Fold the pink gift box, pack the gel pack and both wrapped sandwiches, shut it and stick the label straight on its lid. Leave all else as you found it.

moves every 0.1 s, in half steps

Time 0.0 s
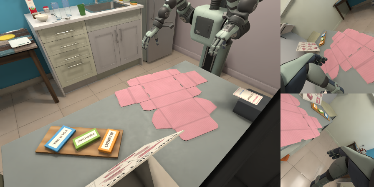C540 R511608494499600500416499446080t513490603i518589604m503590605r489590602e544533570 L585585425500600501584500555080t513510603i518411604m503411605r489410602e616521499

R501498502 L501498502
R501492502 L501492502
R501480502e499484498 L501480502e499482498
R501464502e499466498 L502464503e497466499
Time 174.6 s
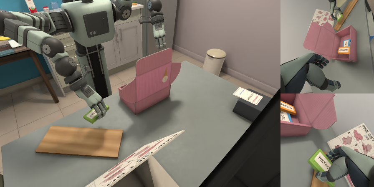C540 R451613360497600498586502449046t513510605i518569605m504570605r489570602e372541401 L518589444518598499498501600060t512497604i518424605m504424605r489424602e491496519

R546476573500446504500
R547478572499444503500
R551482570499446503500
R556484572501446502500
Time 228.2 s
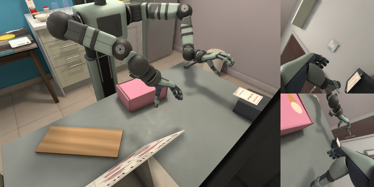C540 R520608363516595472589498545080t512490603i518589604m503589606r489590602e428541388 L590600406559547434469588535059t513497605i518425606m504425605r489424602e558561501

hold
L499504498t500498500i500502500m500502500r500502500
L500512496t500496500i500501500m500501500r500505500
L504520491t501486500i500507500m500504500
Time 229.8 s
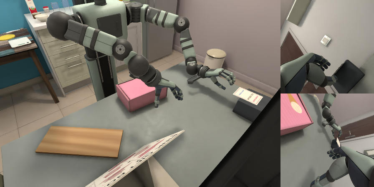C540 R521608363516595472589498545080t512490603i518589604m503589606r489590602e428541388 L597618398559547434469588535034t513483605i518437605m504437605r489436602e554576491

hold
Lt500501500
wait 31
L503498496t500497500i500502500m500502500r500503500
L509500488t500496500i500503500m500501500r500505500
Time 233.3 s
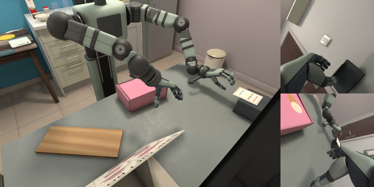C540 R521608363516595472589498545080t512490603i518589604m503589606r489590602e428541388 L597618397559547434469588535034t512484605i518438605m504438605r489437602e554576490

L516504480t500498500i500502500r500501500
L520504475t500497500i500504500m500504500r500503500
L520504475t500495500i500505500m500505500r500505500
L518502479i500505500
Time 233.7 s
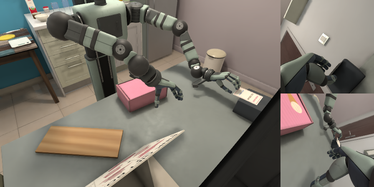C540 R521608363516595472589498545080t512490603i518589604m503589606r489590602e428541388 L602620392559547434469588535025t513480605i518442605m504442605r489442602e551579486

L514500483t500495500i500506500m500505500r500505500
L509498488t500495500i500506500m500505500r500505500
L505498493i500506500m500505500r500505500
L503498496t500495500m500505500r500504500
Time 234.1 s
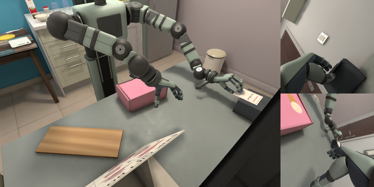C540 R521608363516595472589498545080t512490603i518589604m503589606r489590602e428541388 L605620389559547434469588535013t513474605i518449606m504447605r489448602e549582484

Lt500495499i500503499m500501500
Lt500499500i500501500m500501500
L497496502t500498499i500502499r500502500
Lt500494498i500504499m500502499r500503500
Lt500498500i500502500m500503500
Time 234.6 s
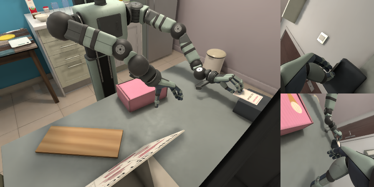C540 R521608363516595472589498545080t512490603i518589604m503589606r489590602e428541388 L605620389559547434469588535007t513470604i518452605m504449605r489451602e549582483

Lt500499500i500499500m500501500
Lt500496499i500502500m500501500r500503500
Lt501489496i500506498m500503499r500500499
Lt501488496i500507498r500499500
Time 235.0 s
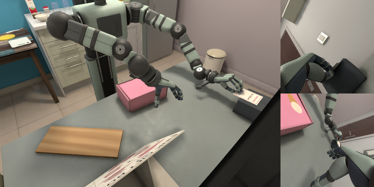C540 R521608363516595472589498545080t512490603i518589604m503589606r489590602e428541388 L605620389559547434469588535001t513466603i518454605m504451605r489454602e549582483

Lm500503499r500503500
Li499507497
Li499508497m500503499r500504500
hold
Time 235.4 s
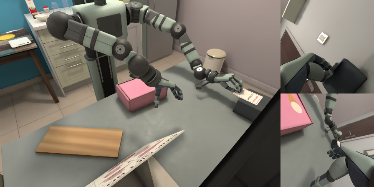C540 R520608363516595472589498545080t512490603i518589604m503589606r489590602e428541388 L605620389559547434469588535000t513464603i518454605m504453604r489455603e549582483

Lr501503499
hold
hold
hold
hold
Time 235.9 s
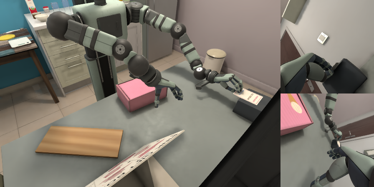C540 R520608363516595472589498545080t512490603i518589604m503589606r489590602e428541388 L605620389559547434469588535000t513465603i518454605m504453604r490455603e549582483

L495494503
L494488506
L490478510
L486466515
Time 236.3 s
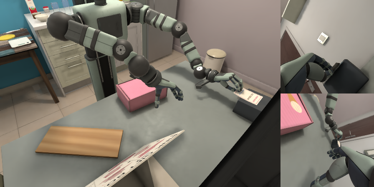C540 R521608362516595472589498545080t512490603i518589604m503589606r489590602e428541388 L605619389559547434469588535000t513464603i518455605m504454604r490455603e550579484

L482452517t501491497e518468524
L486446515
L487444514t500492497
L487444514i499508498
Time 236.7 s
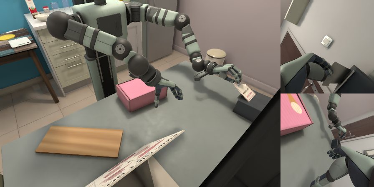C540 R520608363516595472589498545080t512490603i518589604m503589606r489590602e428541388 L601607393559547434469588535000t513463603i518455605m504454604r490456602e555570491

L489452513i499508497
L490468510
L494482506
L497492502
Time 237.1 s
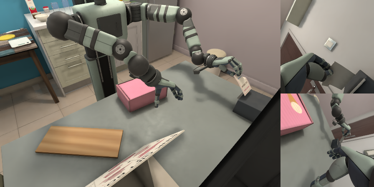C540 R520608363516595472589498545080t512490603i518589604m503589606r489590602e428541388 L600600395559547434469588535000t513464603i517455605m504454604r490456602e556564494

hold
hold
hold
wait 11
R497498502 L496498500
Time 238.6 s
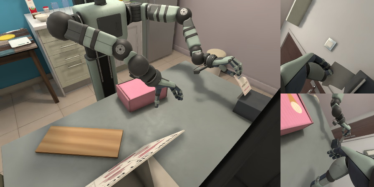C540 R521608363516595472589498545080t512490603i518589604m503589606r489590602e428541388 L600600394559547434469588535000t513464603i517455605m504454604r490456602e556564494

R489498501501502502500 L481498499500504500500
R480496502502506503500 L461498497500508500500
R471494505504512507500 L439494493500514500500
R459492505506516510500 L413494489502520499500
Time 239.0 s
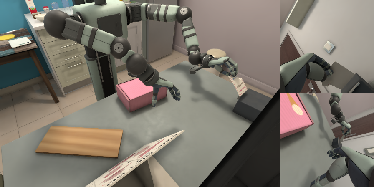C540 R517608363512595473591501541080t512490603i518589604m503589606r489590602e426540388 L592600393554547431471588537000t513464603i517455605m504454604r490456602e556563494

R455490505506516510500 L403494486502520499500e498496492
R454492503506518510500 L400496485500522500500e495498487
R454492503507518512500 L400496485500522500500e491494480
R455492505507518512500 L403496486500522500500e493496479
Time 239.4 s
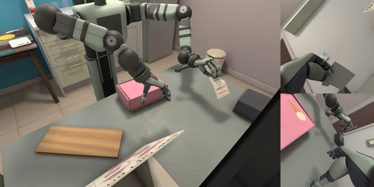C540 R508606364502597476595506530080t512490603i518589604m503589606r489590602e420535388 L573599390544548424477588542000t513464603i517455605m504454604r490456602e555561492

R455492505507518512500 L401498487501522502500
R455492505506516510500 L401496487501522502500
R455494505507516512500 L400496485502522499500
R455492505507518512500 L402496484502522499500
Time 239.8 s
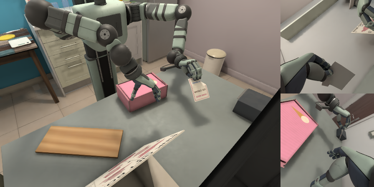C540 R497605365489598482598514516080t512490603i518589604m503589606r489590602e415532388 L548598386529549418484587546000t513464603i517455605m504454604r490456602e553559486

R456492504506518510500 L404496485500522500500
R455492505507518512500 L401496487500522500500e482504469
R455492505507518512500 L401496487500522500500e482506469
R456492504507516512500 L403496486500522500500e480502465
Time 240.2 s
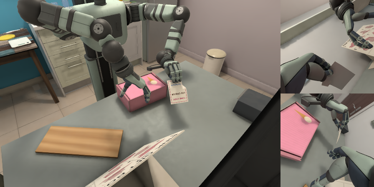C540 R486603365478597490597522503080t512490603i518589604m503589606r489590602e410529389 L526598382515549414492587549000t513464603i517455605m504454604r490456602e549560479

R457492506506516510500 L405496487501522502500e477500467
R459494505506516510500 L411496488501520502500
R468494504505512509500 L431496491500516500500
R479496503503508505500 L456498495500510500500
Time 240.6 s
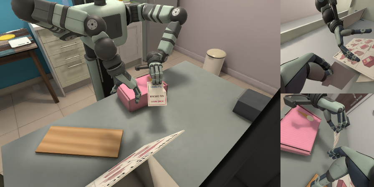C540 R478602366470595497595529494080t512490603i518589604m503589606r489590602e407527390 L506597379502550413499587550000t513464603i517455605m504454604r490456602e544559472

R490498503 L478498498
hold
hold
hold
hold
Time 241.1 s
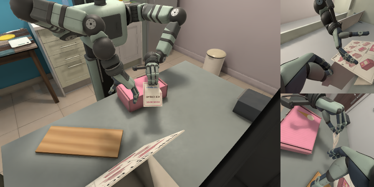C540 R476602366470595498595530492080t512490603i518589604m503589606r489590602e406527390 L504597379500550413500587550000t513464603i517455605m504454604r490456602e543559471

hold
R502498503 L503500505
hold
hold
hold
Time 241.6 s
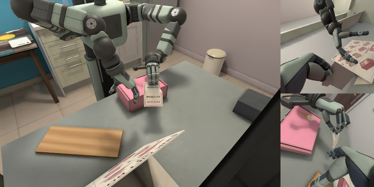C540 R477602366470595498595530492080t512490603i518589604m503589606r489590602e406527390 L504597379500550413500587550000t513464603i517455605m504454604r490456602e543559471

hold
B499499501
Li500508497m500501501 B496493508
B490483520
R495498503500500500500 B483473533
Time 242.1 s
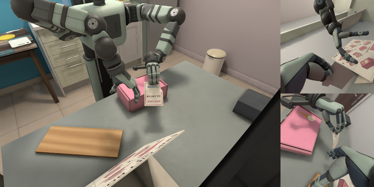C540 R478602367469595497595531495080t512490603i518589604m503589606r489590602e405527388 L505598381502550413498587550000t513464603i517455605m504454605r490456602e540559474

R489498501 B478464544
B474456552
B470450559
B469447563
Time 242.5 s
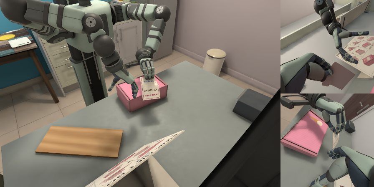C540 R475602373470595492595530510080t512490603i518589604m503589606r489590602e402527382 L500597390516550415491587549000t513464603i517455605m504454605r490456602e521559488

B469445565
Lt500491497m500502499r499501499 B469446565
B470449561
B473454555
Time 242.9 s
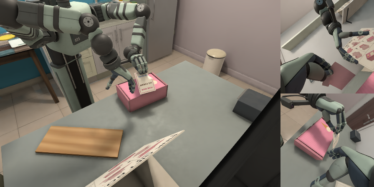C540 R472602378472595487591530528080t512490603i518589604m503589606r489590602e399527374 L493597400532550420481587546000t513463603i517455605m504454605r489456602e495559501

B477461547
B482470537
B488480525
Li500509496m500503498r501500500 B494490512
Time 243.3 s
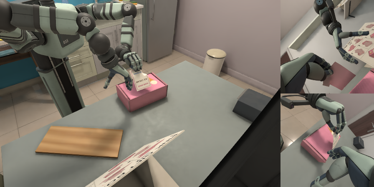C540 R470602381474595484587530539080t512490603i518589604m503589606r489590602e398527369 L488597405542550424476587544000t513463603i517455605m504454605r489457602e478559506

hold
hold
Lt500490496i499508497
hold
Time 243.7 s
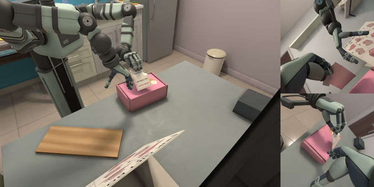C540 R471602382474595483587531539080t512490603i518589604m503589606r489590602e398527368 L489598406542550424476587544000t513464603i518456605m503454605r490456602e478559506

hold
hold
hold
R499498503
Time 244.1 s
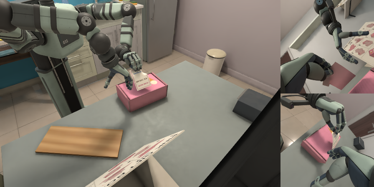C540 R470602382474595484587530539080t512490603i518589604m503589606r489590602e397527368 L488597406542550424476587544000t513464603i518456605m503454605r490456602e478559506

hold
hold
Rt500502501i500497501m500497500r500497500
hold
Rt500505501i500496501m500499500 L497498502
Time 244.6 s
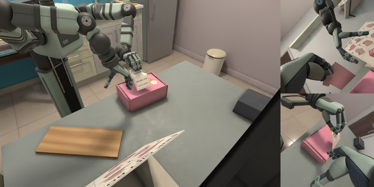C540 R470602382474595483587530539080t512491604i518587605m503587606r489588602e397527368 L488597406542550424476587544000t513464603i518456605m503454605r490456602e478559506

R497498502i500496501m500497500r500497500
R494498501t500503501i500498501m500500499r500495500 L497498502
Rt500512503i500493502m500497500r500495500 L494498501
R496500500t500499500i500498500m500499500 Lt501490496r499500500
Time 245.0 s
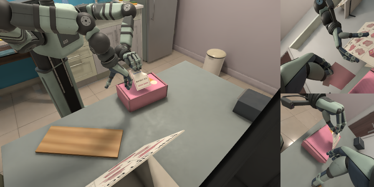C540 R469602382474595483587530539076t512496605i518583606m503586605r489583602e397527368 L488597406542550424476587544000t513464603i518456605m503454605r490456602e478559506

R497500502t500501499m500495500r500496500 L496498500
R495498503t500498499i500500499m500495500r500495500 L497498502
R495498503t500501499i500498499m500495500r500495500 L495498503t500490496r501502499
R496498500498502501500t500503499m500495500 L495498503
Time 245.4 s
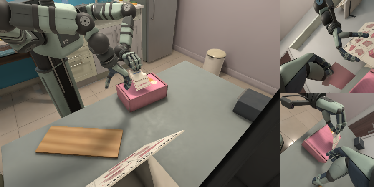C540 R469602382474595483587530539070t512498605i518580606m503581605r489578602e396526367 L487597406542550424476587544000t513464603i518456605m503454605r489456602e477559505

R497498502i500497500m500495500
R497498502500500500500t500504500i500497500 L497500502500502500500
Rt500509501i500494500m500497500 Lr500500501
Rt500502500i500500499m500499500
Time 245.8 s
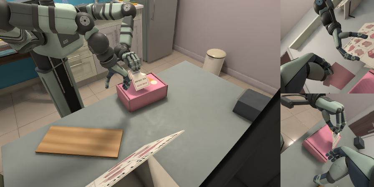C540 R468602381474595483587531539060t512503605i518576606m503576605r489576602e396526367 L486597406541550424476587544000t513464603i518456605m503454605r490456602e478559505

Ri500499500
Ri500501500 Lr500502499
hold
L497504499
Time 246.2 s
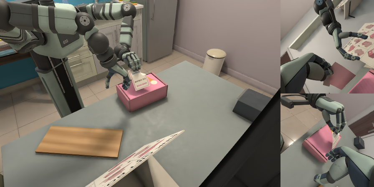C540 R468602381474595483587531539060t512503604i518575605m503575605r489576602e396526367 L487597406541550424476587544000t513464603i518456605m503454605r489457602e478559505

L496510497
L496518497500498500500
L495526498
L492530502
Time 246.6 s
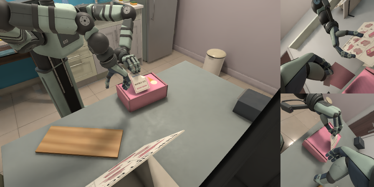C540 R468602381474595483587531539060t512503604i518575605m503575605r489576602e396526367 L486601405542550424475587544000t513464603i518456605m503454605r489457602e477563503

L491530508
L489528513
L490524515
L492522514e499526507
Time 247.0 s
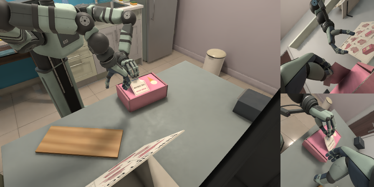C540 R468602381474595483587531539060t512503604i518575605m503575605r489576602e396526367 L484608407542550424475587544000t513464603i518456605m503454605r489457602e477569502

L493522513e500530512
L493520513e499532510
L492518511e499528510
L493514508e499524510
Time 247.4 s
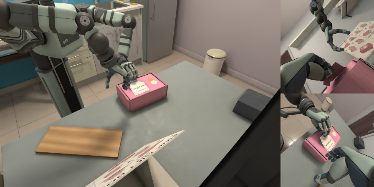C540 R468602381474595483587531539060t512503604i518575605m503575605r489576602e396526367 L483612409542550424476587544000t513463603i518456605m503454605r489457602e477575505

L495510507e499520510
L498508505e499512507
hold
hold
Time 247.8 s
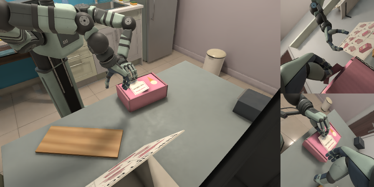C540 R468602381474595483587531539060t512503604i518575605m503575605r489576602e396527368 L482614410542550424476587543000t513464603i518456605m503453605r489456602e477578506

hold
L499504503500498500500
L497504502500496500500e497516504
L495502503501492502500e496524509
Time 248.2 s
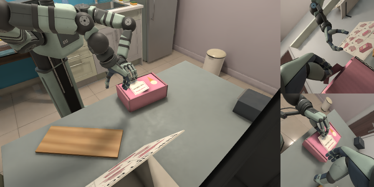C540 R468602381474595483587531539060t512503604i518575605m503575605r489576602e396527368 L482614410543549425476587543000t513464603i518456605m503453605r489456602e476579506

L495502503501490502500e494528506
L495502503500492500500
L495502503500494500500e497516502
Le497510504
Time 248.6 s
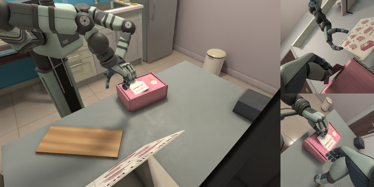C540 R468602381474595483587531539060t512503604i518575605m503575605r489576602e396526368 L481614410547550427473587542000t513464603i518456605m503453605r489456602e475584507

hold
hold
hold
R512504509
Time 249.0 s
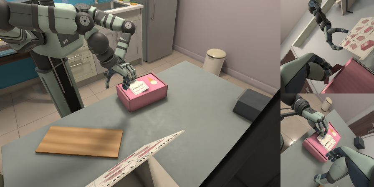C540 R468602381474595483587531539060t512503604i518575605m503575605r489576602e396526367 L481614410548550428473587542000t513464603i518456605m503453605r489456602e475584507

R529512518
R548520528 Lt502490496m500506498
R564524535
R566528536
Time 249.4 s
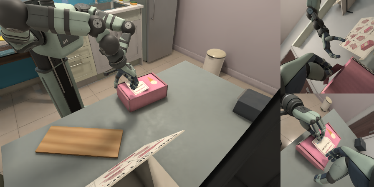C540 R479606387473595483587531539060t512503604i518575605m503575605r489576602e407529373 L481614410548550428473587542000t513464603i518456605m503454605r489456602e475585507

R558528534
R536526523
R516524512
R504522503
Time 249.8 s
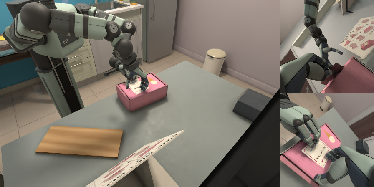C540 R488612392473595483587531539060t512503604i518575605m503575605r489576602e416534380 L482614410548550428472587542000t513464603i518456605m503455605r489457602e475585507

R498522501
R497518499
R496520500i500502500
R495520498i500504500m500502500
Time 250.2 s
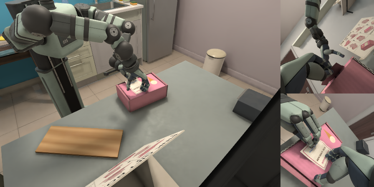C540 R489614392476596484587529539057t512503604i518572605m503573605r489576602e416535379 L481614410548550428473587542000t513464604i518456605m503455605r489457602e475585507

Rm500504500
Ri500507500
Ri500508500 Lt501489496m501502499r500500501
Ri500509500m500505501
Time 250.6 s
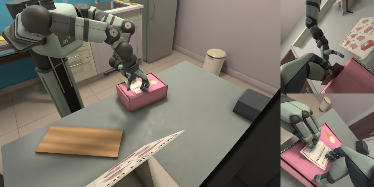C540 R489614392476596484588528539057t512503604i518571605m503573605r489576602e416535379 L481614410548550428472587542000t513464604i518456605m503455605r489457602e475585507

R492518498497504506500m500505501 L501498502500504500500
R492518498497508506500i500510500m500506501 L502498503500506500500t499490496r501503499
R491518500498510505500i500511500 L506500506500510500500
R491520500498512505500 L508500507500512500500
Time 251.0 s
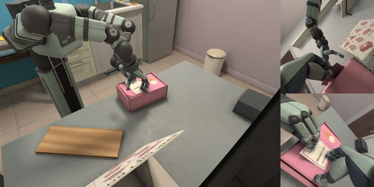C540 R488614393475596485589528535058t512503604i518572606m504575605r489576602e416535379 L481614410544550425475587543000t513464604i518455605m504455605r490458603e476583509

R494520501497512506500i499512499m499505501 L509498508500510500500
R494520501497508506500i499512498 L508500507501508502500
Ri499513498 L505500504
hold
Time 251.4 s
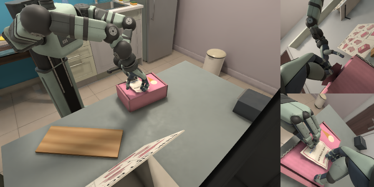C540 R488614393475596487591528530058t512503604i517573606m503575605r489576602e416535379 L483614411540550423477587544000t513464604i518455605m504455605r490458602e477580511

R494520497498502505500i500514498 Lt500489495i499509496r500501499
Rm500505501
Ri500515498
R494518497i500515497
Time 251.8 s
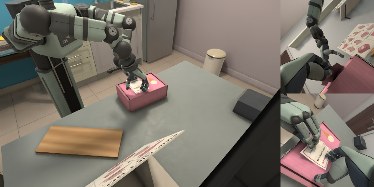C540 R488614393475596487591528530059t512503604i517574606m503576605r489576602e416535379 L483614411540550423477587544000t513464603i518455605m504455605r490458602e477580511

R494516497
R496510497i500514497
R496506497
R495504498i500509498
